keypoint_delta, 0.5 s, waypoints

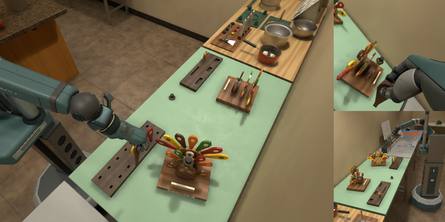R -93 616 320, 3 100 8, 95 0 -31, 2, tips 16 36 124, 21 54 125, 5 53 126. Base. Camera 920, 1 80 60, 100 -1 0

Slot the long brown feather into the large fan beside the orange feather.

R543440495492500471485500479t502518493i499489495m500493496 B500500500
